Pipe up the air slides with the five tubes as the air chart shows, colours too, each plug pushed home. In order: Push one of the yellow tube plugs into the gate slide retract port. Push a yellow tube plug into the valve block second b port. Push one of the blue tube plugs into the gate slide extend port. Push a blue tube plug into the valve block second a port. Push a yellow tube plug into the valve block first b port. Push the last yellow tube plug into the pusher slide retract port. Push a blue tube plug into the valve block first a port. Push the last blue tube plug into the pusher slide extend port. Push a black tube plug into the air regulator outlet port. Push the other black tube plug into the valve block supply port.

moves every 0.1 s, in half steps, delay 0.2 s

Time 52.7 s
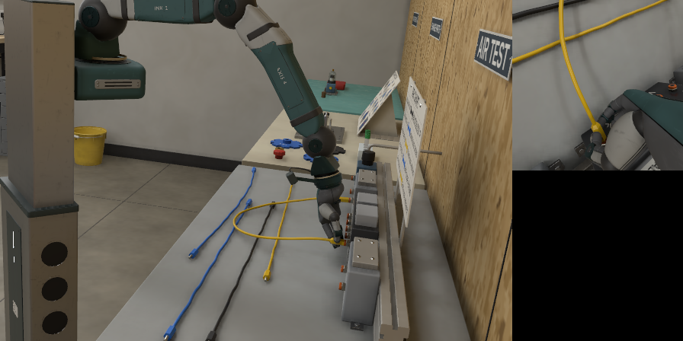C517 R558634566532566432511569572000t517537605i518559608m505540564e488511600

Rt500495500i500504499
Rt500491500i500506499m501501505
Rt500492501m501502507
Rt500495501i499503500m501502507
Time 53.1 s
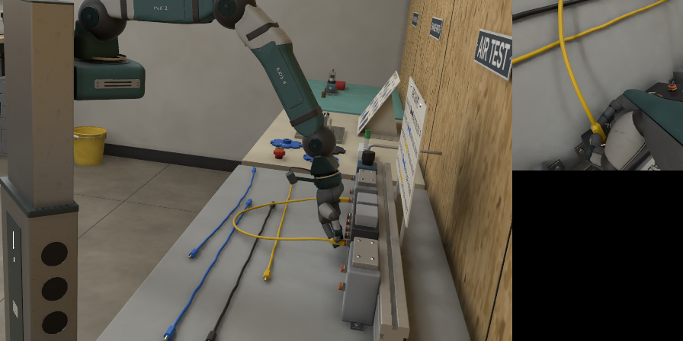C517 R558634566532566432511569572002t517534605i518563608m505540564e488511600

R499496502t500499501m500502505
R493486508501500498500m500501503
R484476516499502496500m500501502
R475466526501508490500
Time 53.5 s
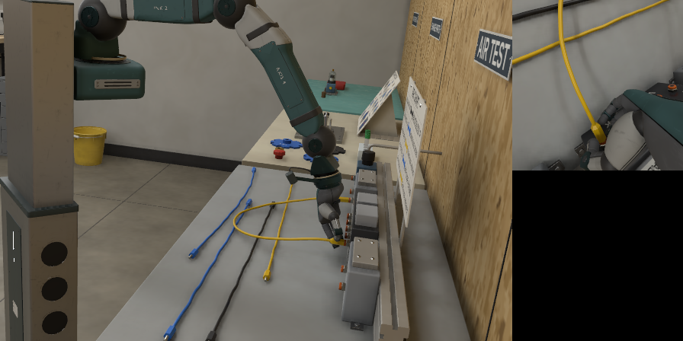C517 R558634567532566432511569572013t517527606i517567607m506543572e488510600

R468464534504514482500
R466468539504518476500
R468476540507522473500
R471482539509524471500
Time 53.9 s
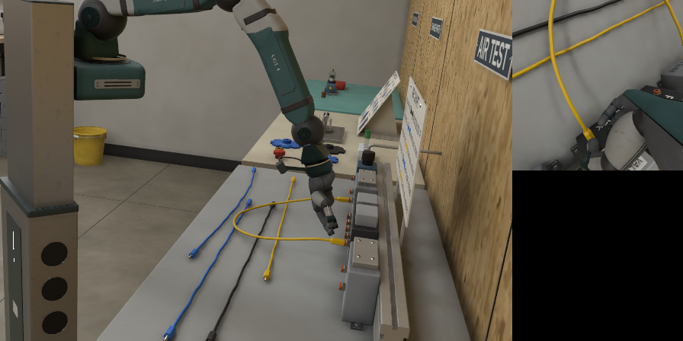C517 R553627572534564431521567571013t517527607i517568607m506543574e486500603

R471486537511524472500
R474488536513524473500
R474492536515522473500
R474494536517522474500
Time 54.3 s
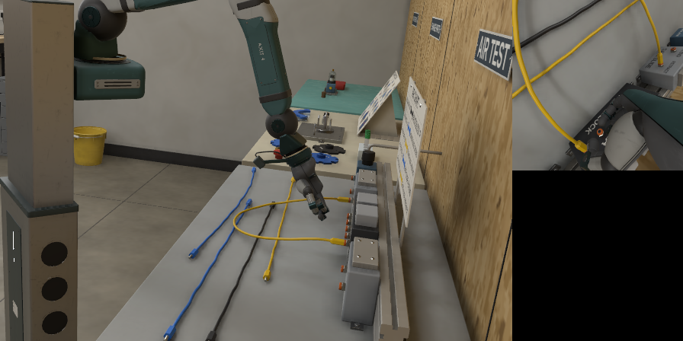C517 R546623580535561429546555569013t517527607i517568607m506543574e484492607

R474494536519522475500
R474494536520520477500
R474496536522520478500
R474496536524520478500
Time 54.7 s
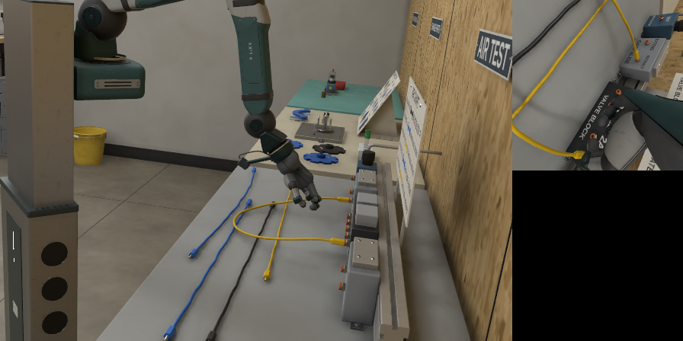C517 R541621588535563430567535565013t517527607i517568607m506543574e484490610

R474496536526520479500
R472498535525518481500
R472498535527518481500
R471498537529518482500
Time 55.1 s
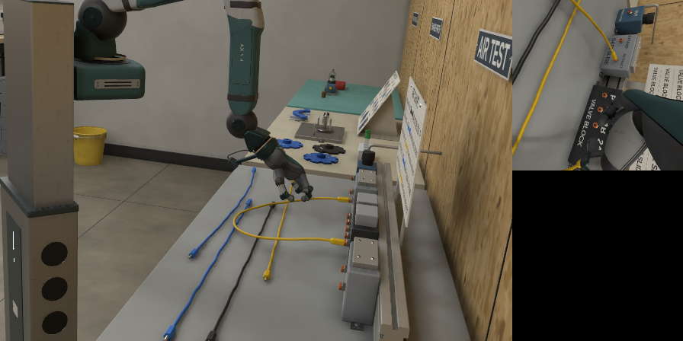C517 R535620596535569437580512558013t517527607i517568607m506543574e485490612

R471498537530518485500
R471498537530516485500
R472498535532516487500
R472500535533516488500
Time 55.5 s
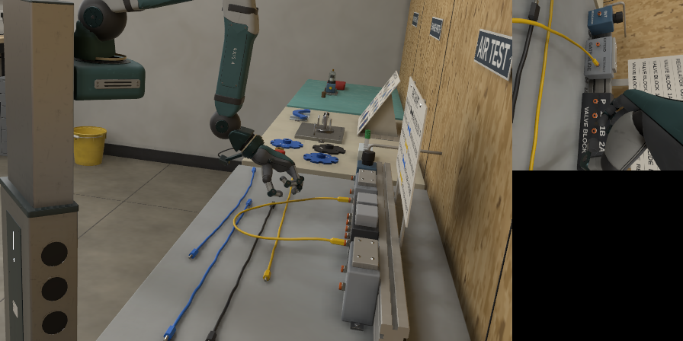C517 R529620604537577448588490547013t517527607i517568607m506543574e486491615

R471502537533514490500
R471502537534514492500
R471502537534514492500
R471504537536514493500
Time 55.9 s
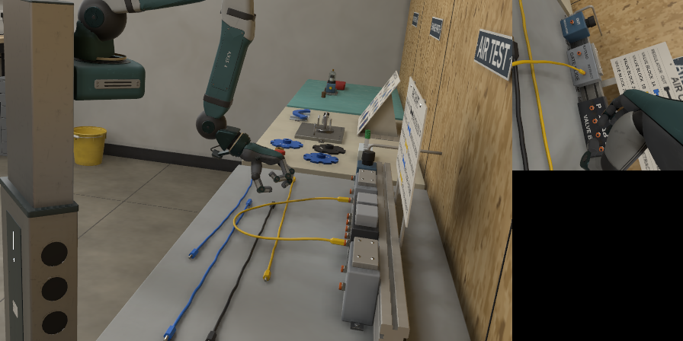C517 R522620613539585464591472531013t517527607i517568607m506543574e487494618

R472504535535514495500
R471506537535514497500
R471506537536512499500
R471508537535512501500
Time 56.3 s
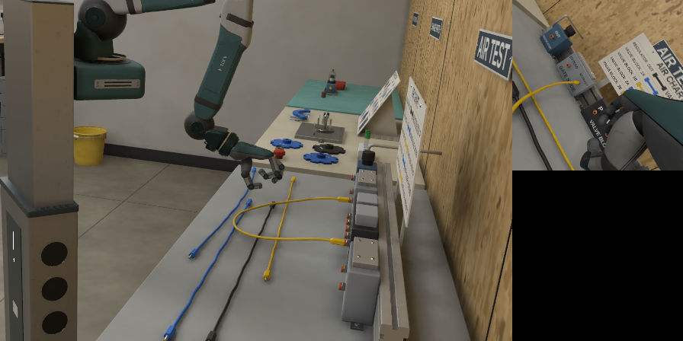C517 R516621621540590482591461512013t517527607i517568607m506543574e489497621

R471510537537512503500
R471512537535512507500
R471512537535512509500
R472514535535514509500
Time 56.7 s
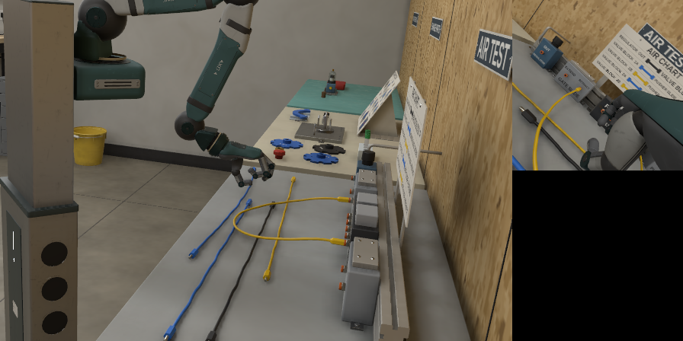C517 R510622630539592503592461492013t517527607i517568607m506543574e490501626

R474516536534514511500
R475520538533512515500
R475522538532512519500
R477526539529514520500
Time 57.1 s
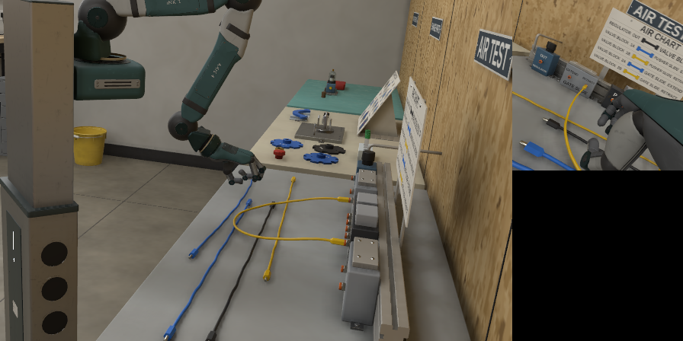C517 R504625638534591524592472474013t517527607i517568607m506543574e491504631

R483532541527512521500
R493536535522510518500
R501536530515506513500
R503522518
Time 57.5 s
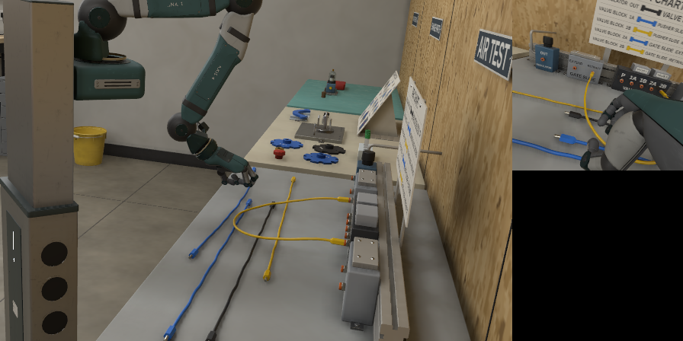C517 R499631647524588541592493461013t517527607i517568607m506543574e491507638

R500506506501500503500
R500500500
hold
R504502501
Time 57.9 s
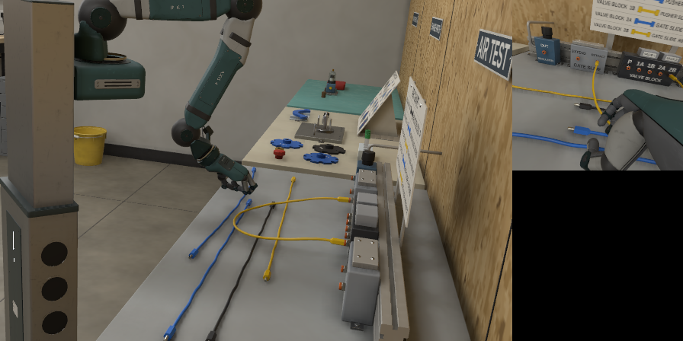C517 R499636652520586546591501458013t517527607i517568607m506543574e491509642

R520508511497496501500
R536518518497494501500
R542532520
R535540516498496499500
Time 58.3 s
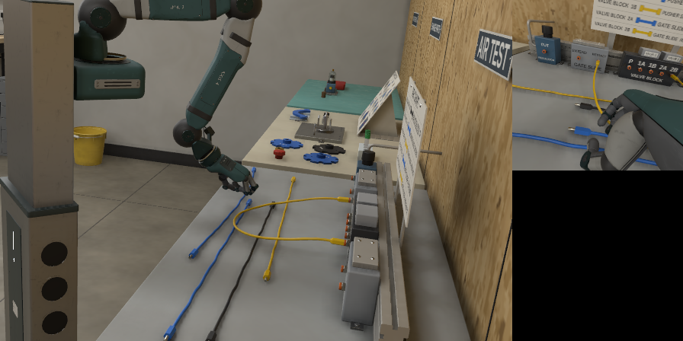C517 R500637652519587546591501459013t517527607i517568607m506543574e491509642

R520534509
R510524503
R509516499
R516510497
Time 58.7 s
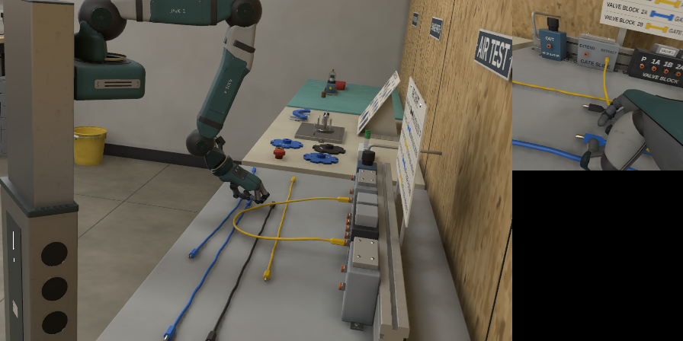C517 R508644656518587546593501462013t517527607i517568607m506543574e491514644

R511508497499502502500
R507510498
hold
hold
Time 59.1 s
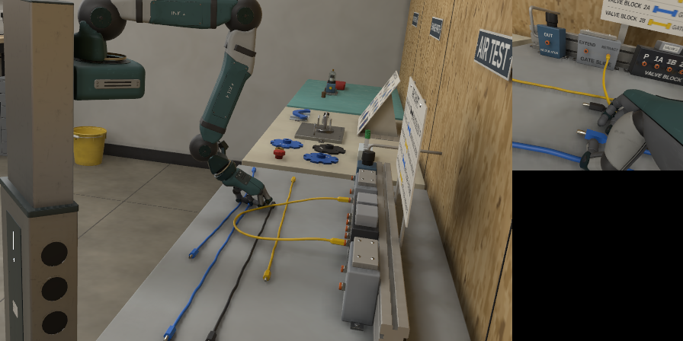C517 R510647656518587546592501462014t517526607i517568607m506543574e491516644

Rt500506500i501496501
Rt499501500
Ri500496500
Ri500495500
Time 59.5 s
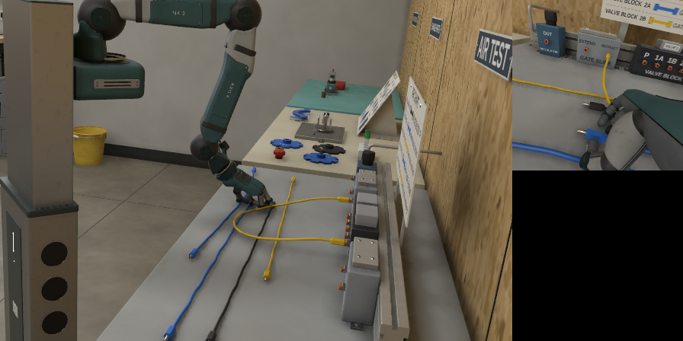C517 R510647656517587546592502461014t518526607i517567607m506543574e491516643

Ri500495500
hold
Ri501495500
Ri501495500
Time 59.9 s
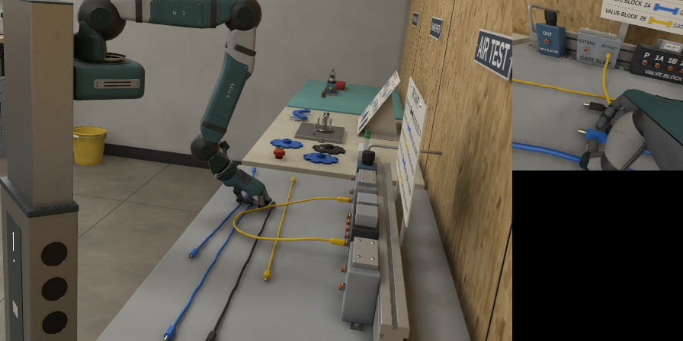C517 R510647656517587546592502461011t518526607i518561608m506543574e491516644

hold
Ri500495500
Ri500495500
Rt500505498i500497498
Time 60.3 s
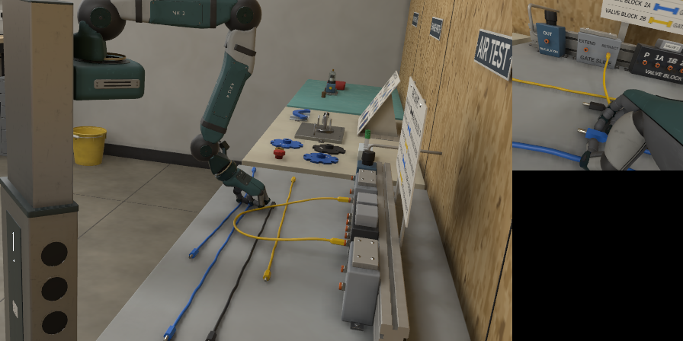C517 R510647656517587546592502461008t518527607i519556608m506543574e491516644

Rt501515494i502489493m500500498
Rt502523489i504483487m500500497
R503506497t502524487i505480485m500500497
Rt501524486i504478484m500500497
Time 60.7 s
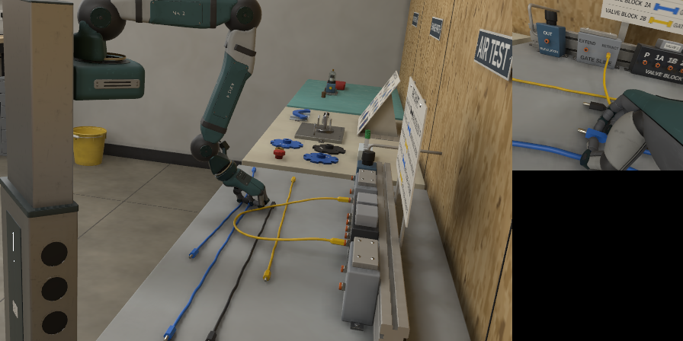C517 R510647656517587546592502461004t519529606i519553607m506543573e491516644

Rt501524485m500500497
Rm500500497
Rt501524484i505477483m500500497
hold
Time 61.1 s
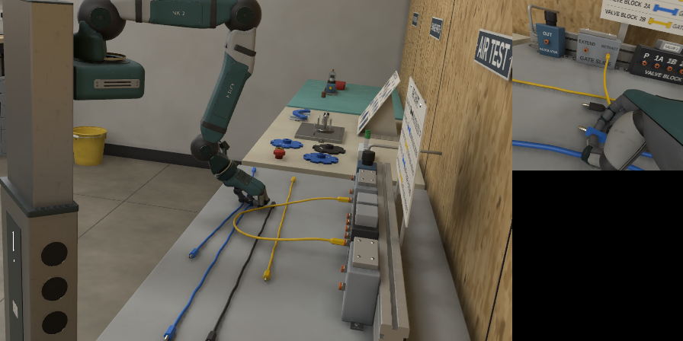C517 R510647655518587545592502461002t520532608i519554608m506544569e491516643

Rm500500497
Rt501524483i505476482m499497497
hold
hold
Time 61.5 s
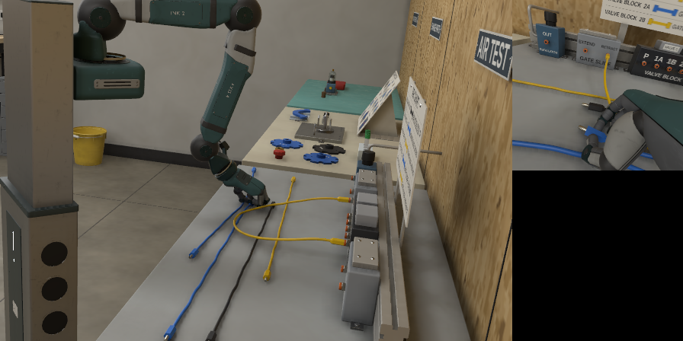C517 R510647655518587545592501461002t520532608i519554608m506544566e491516643

hold
hold
hold
hold
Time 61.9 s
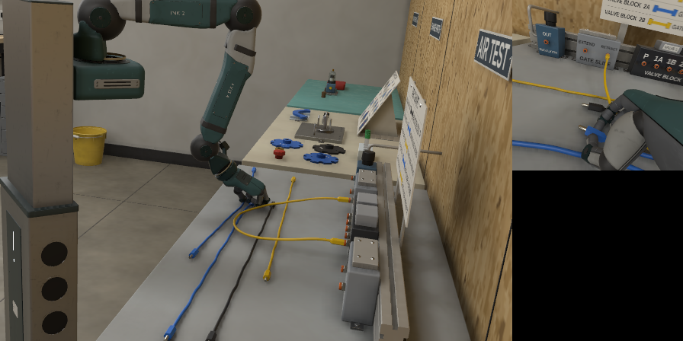C517 R510647655518587545592501461000t520532608i519554609m505541564e491516643

hold
hold
hold
R501500503
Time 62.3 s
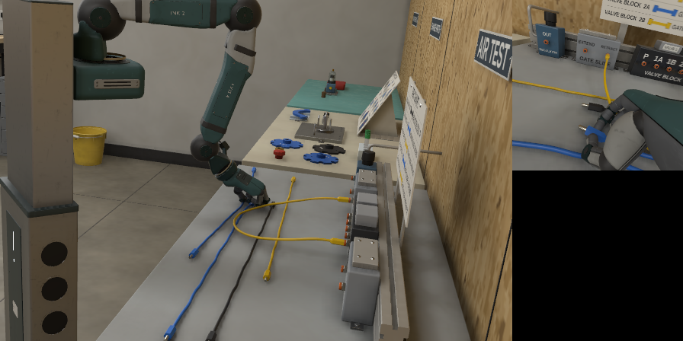C517 R510647655518587545592501461000t520533608i519554609m505541564e491516643

R501488503
R505468504504504501500
R511446504507508504500
R523432506511514510500
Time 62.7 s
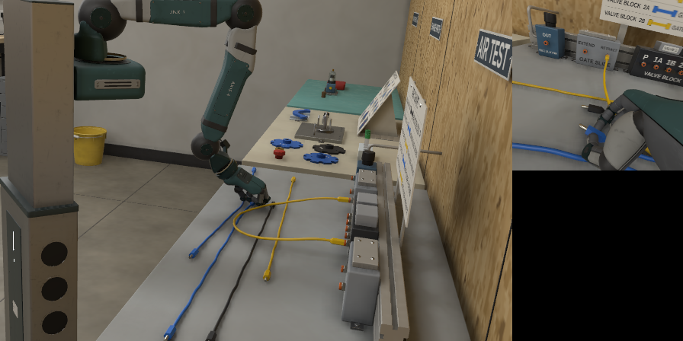C517 R510645655517587545592502461000t520533607i519555610m505541564e491515643

R535428507517520514500
R541440509520526517500
R543454510521528519500
R543466510519528519500
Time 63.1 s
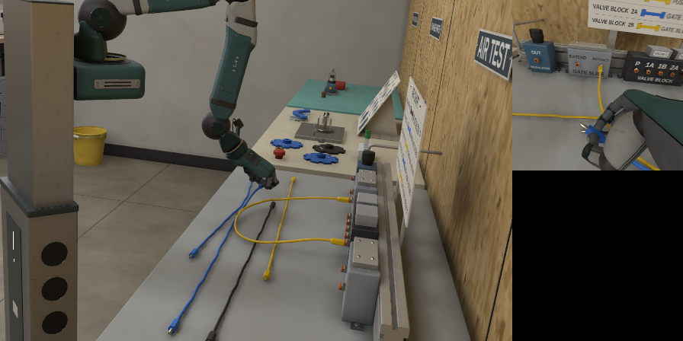C517 R516631657517584552586513451000t520534607i519555610m505541564e488499642

R543474510518528516500
R543482510518528516500
R545486510517528518500
R543490510517530518500
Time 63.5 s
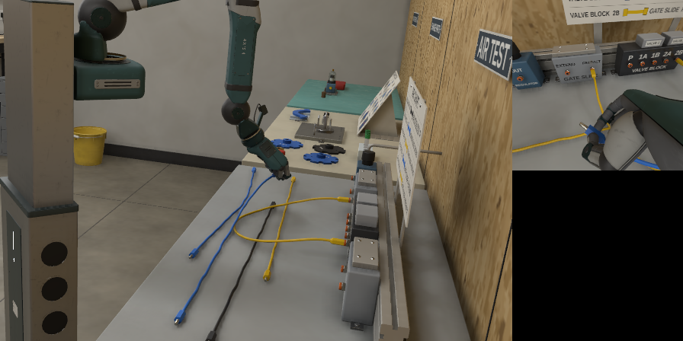C517 R526624659518577561571532438000t520534607i519555610m505541564e484489642

R543494510515530518500
R543496510513530517500
R543498510513530517500
R543502510513530517500
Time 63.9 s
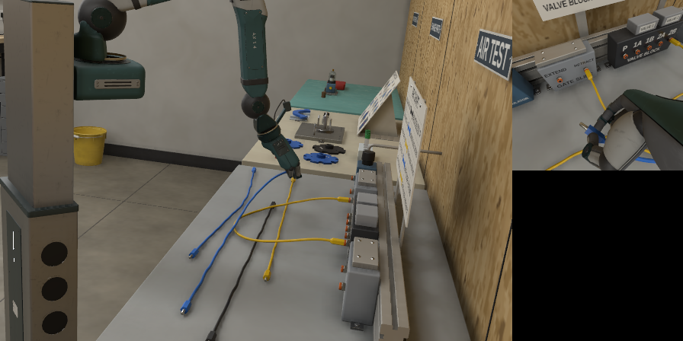C517 R535622662522572566550549429000t520534607i519555610m505541564e483487643

R543504510512532516500
R543506510512532516500
R543508510510532516500
R545512510510532516500
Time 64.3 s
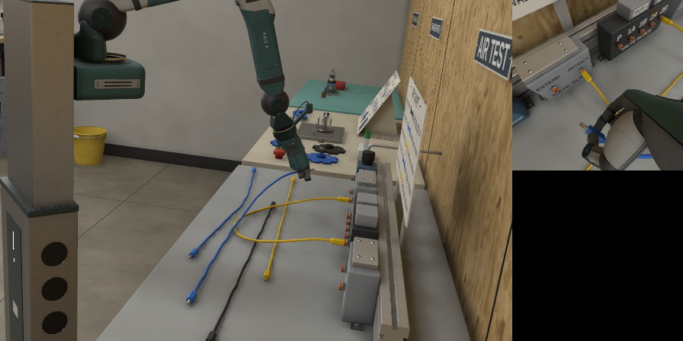C517 R545622665529569567526561425000t520534607i519555610m505541564e484489644

R547518511510532516500
R552528508508534515500
R554538507506532515500
R549544503505524510500
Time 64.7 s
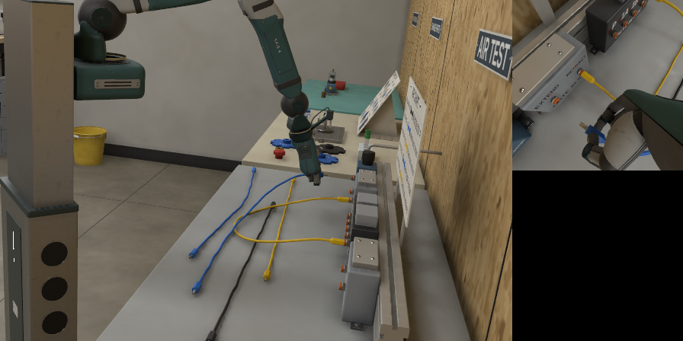C517 R555625667537568563500568427000t520534607i519555610m505541564e486495645

R540542500503514505500
R522526497
hold
R501500498
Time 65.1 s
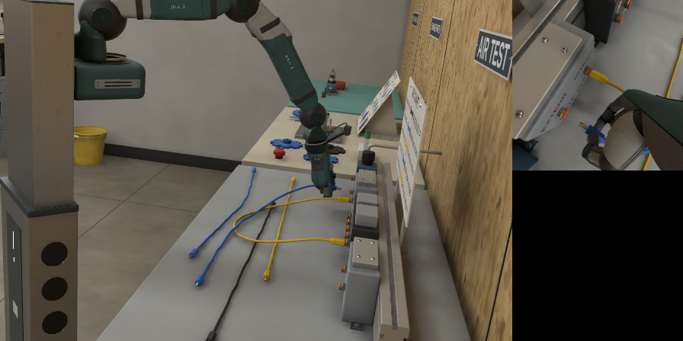C517 R565634668541569559484570430000t520534607i519555610m505541564e490509646

hold
hold
hold
hold
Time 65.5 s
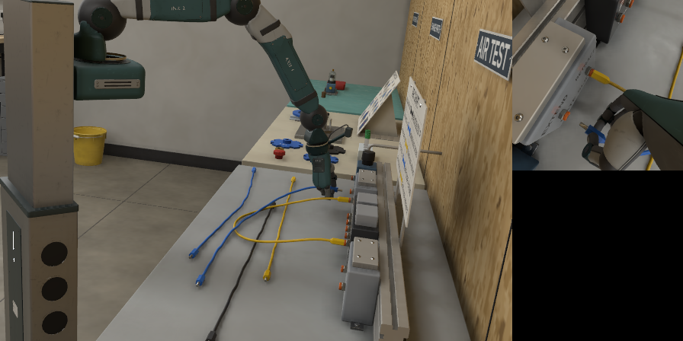C517 R565635668542569559484570430000t520534607i519555610m505541564e490511646

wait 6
R508500496497488501500
R513500492492478504500
R518500491494482504500
R518500495497492501500
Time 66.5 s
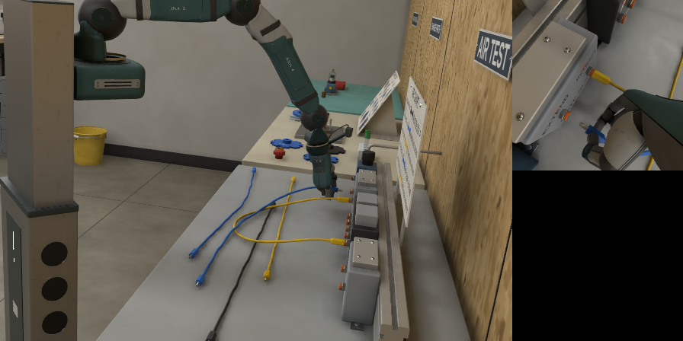C517 R566635667540570560487569429000t520534607i519555610m505541564e490511646

R513500498
R511500497
R513498498
R511500499
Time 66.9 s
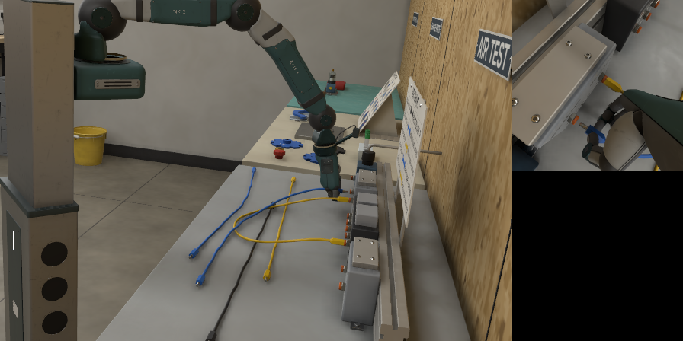C517 R569635666533572561491567426000t520534607i519555610m505541564e491515644

hold
R506498500
hold
hold
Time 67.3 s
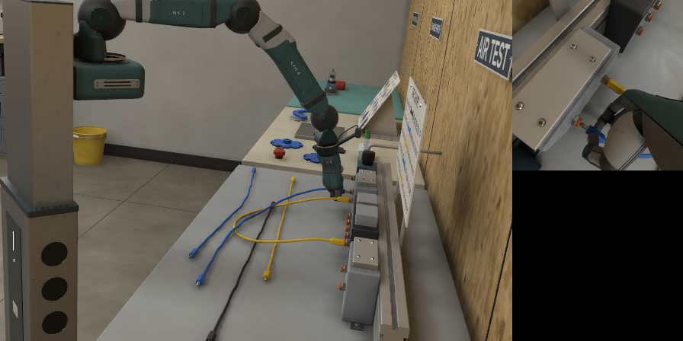C517 R570635666533572561491567426000t520534607i519555610m505541564e491516644

R497500501
R489500503
R487500502
hold
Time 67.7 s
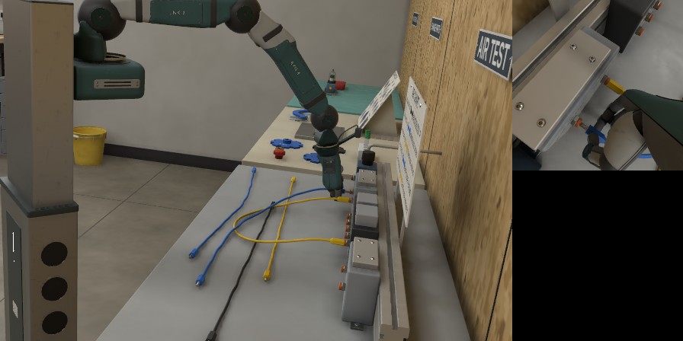C517 R570635666534572561492567426000t520534607i519555610m505541564e491515644

hold
hold
hold
hold
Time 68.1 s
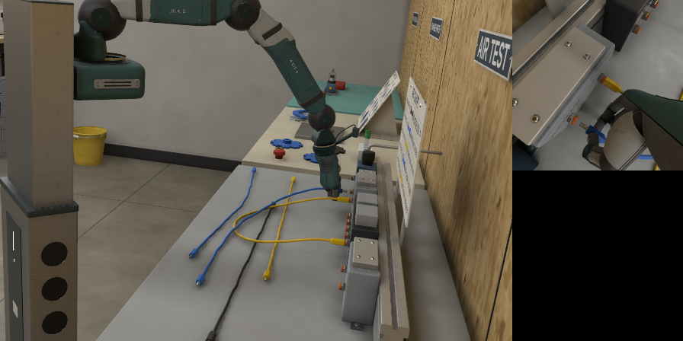C517 R569635666533572561492567426000t520534607i519555610m505541564e491514644

hold
hold
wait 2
R502500501502502492500
R502500501504504487500
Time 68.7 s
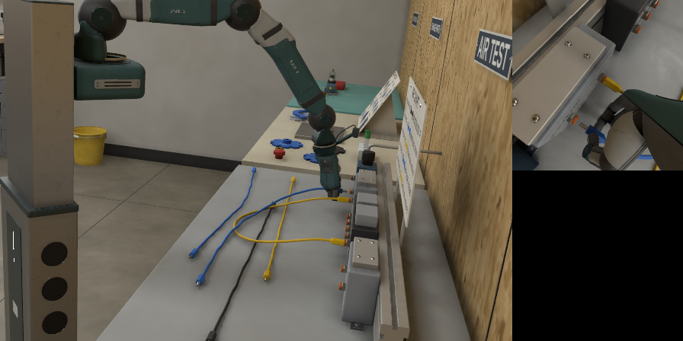C517 R569635666533572561492567426000t520534607i519555610m505541564e491514645

R504498501504504489500
R508498501
R511500497
R511502497
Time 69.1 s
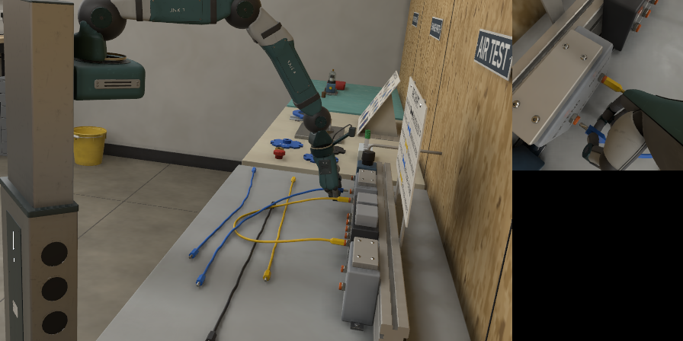C517 R570634666540568562495569428000t520534607i519555610m505541564e491513645

hold
hold
hold
R508498501
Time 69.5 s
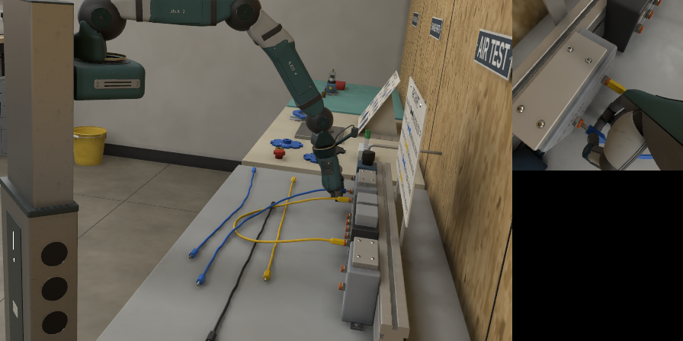C517 R571635666540568562495569428000t520534607i519555610m505541564e491514644

R515496501
R519494500
R521494500500502500500
R525494500
R530494499
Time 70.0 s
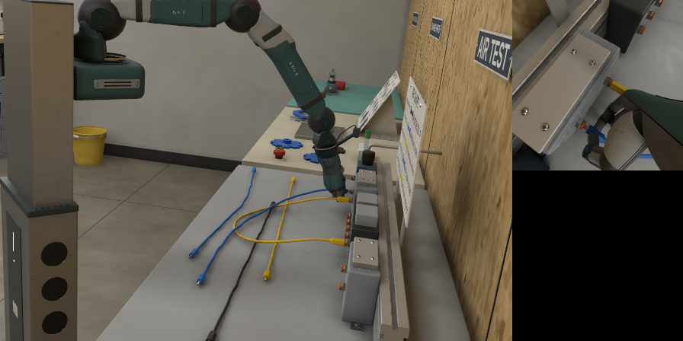C517 R572635666540568562494569428000t520534607i519555610m505541564e491515644

R527494500
hold
hold
R508496502
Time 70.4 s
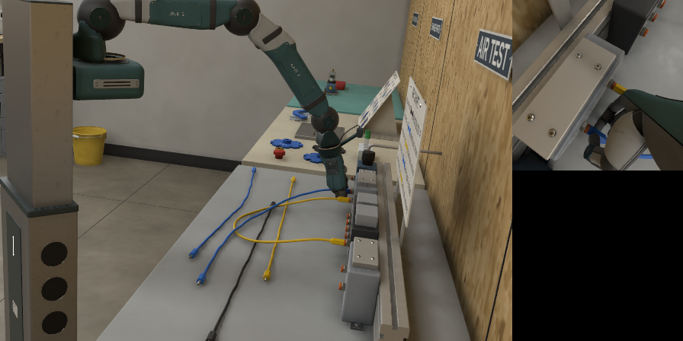C517 R574634665540568561493569428000t518534607i518555610m505541564e491517644

R497498503
R495498503
R495498503500498500500
R495498503
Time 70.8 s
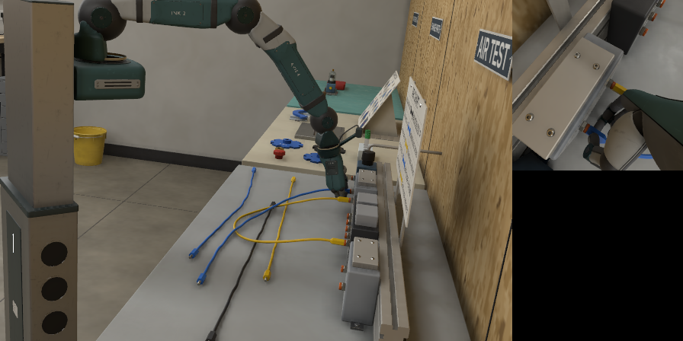C517 R574634665541568561493569428000t519534607i519555610m505541564e491516644

hold
hold
R497498501t500512493i503486492
R499498502t499500500i500499500
Rt500498500i500502500
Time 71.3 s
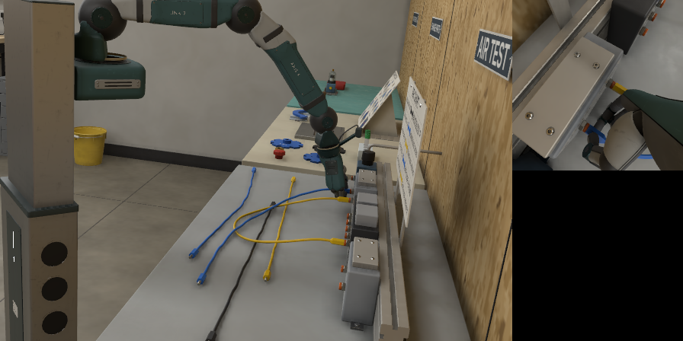C517 R574634665540568561494569428000t520534607i519555610m505541564e491516644

R501500503t500495501i500504500
Rt499490499i499512498m500500503
Rt498490501i499513497m501501505
Rt498497499i499510497m501502507
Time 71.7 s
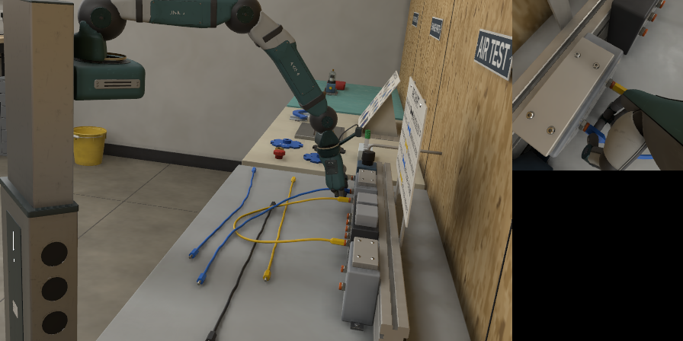C517 R574634666540568561494569428002t520532607i518558610m505541564e491516644

Rt498502499i499502499m500502507
Rt499503499i500498500m500502505
Rm500501503
R493488496499498497500i500498500
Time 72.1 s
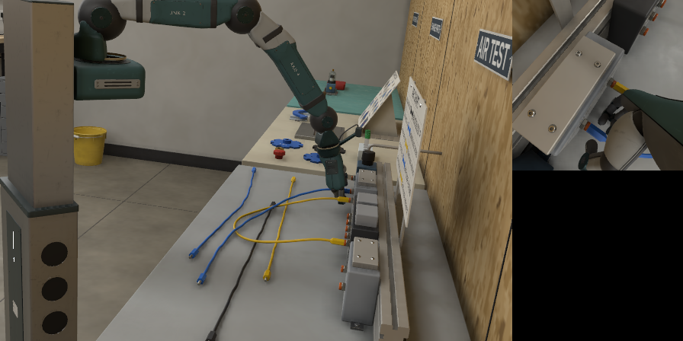C517 R574634666540568561494569428016t518525607i517570607m506542571e491516644

R478468491500494494500
R468456488498488487500
R466454489496480480500
R468462494495476477500
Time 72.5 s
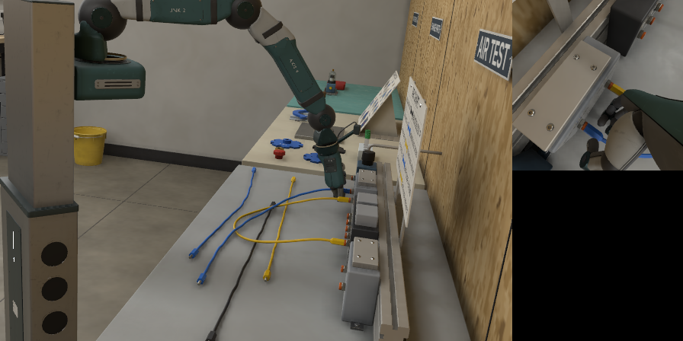C517 R572631665540567562497569427013t518527607i517567608m506543574e491511644

R472470497493474477500
R473474500491474476500
R476476503489474475500
R478480503488474477500
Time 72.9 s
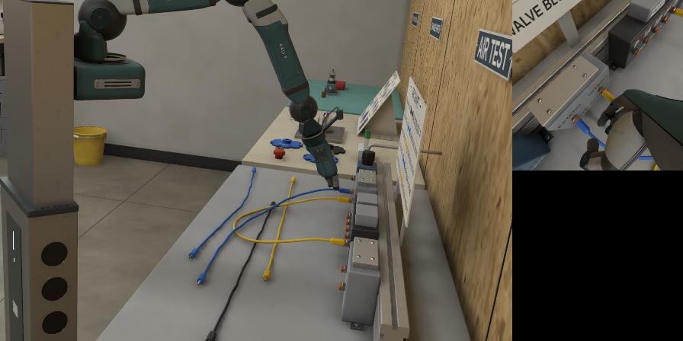C517 R565623663540563566520564426013t517527607i517567608m506543574e488498642

R477482505487474477500
R477480505487474477500
R477480505486476479500
R477482505483476480500
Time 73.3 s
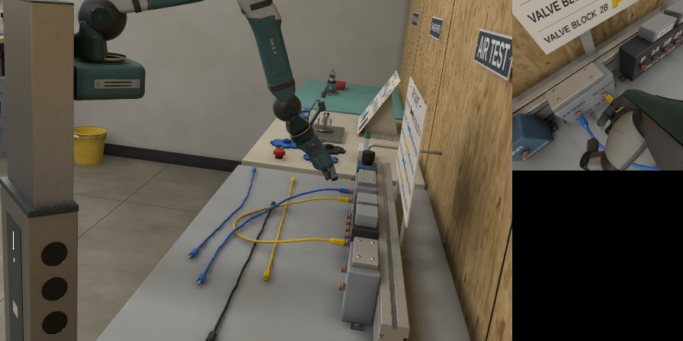C517 R560618664538563568546551427013t517527607i517567608m506543574e486493642

R479482506481476479500
R479484506481476479500
R479484508481476481500
R477482507479476481500
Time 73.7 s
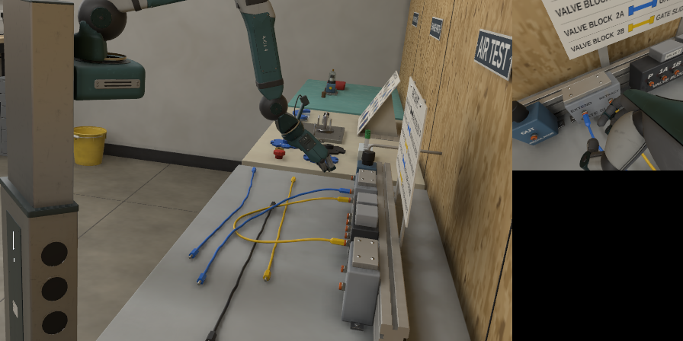C517 R555614664536565567566533432013t517527607i517567608m506543574e485490642

R477480507479476481500
R477480507478478482500
R479480508478478484500
R478480510476478484500
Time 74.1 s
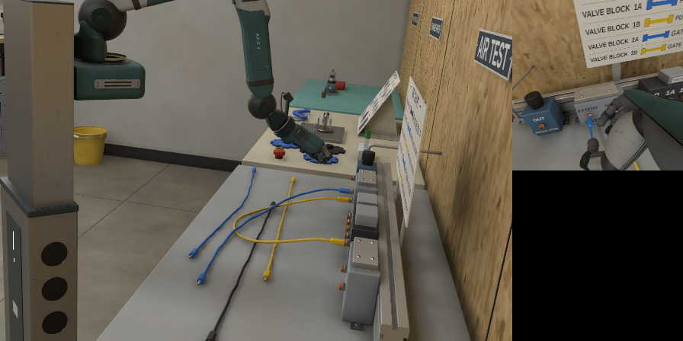C517 R550610665534570562581513442013t517527607i517567608m506543574e483487643

R476482509476478484500
R476482509476478484500
R476480509475478486500
R476480509475478486500
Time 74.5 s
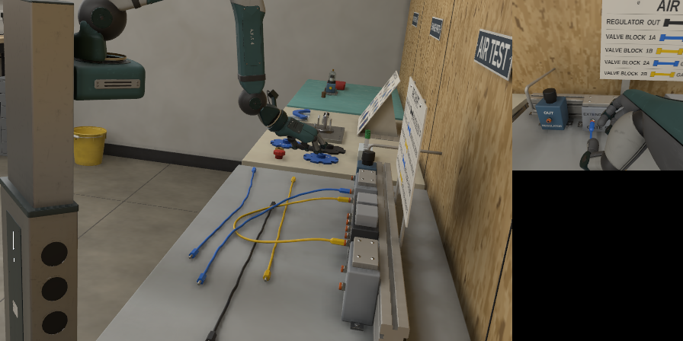C517 R545606666533577555590493456013t517527607i517567608m506543574e482484643

R476480509473478485500
R481486506480484489500
R491494503490492497500
R497498501498498499500
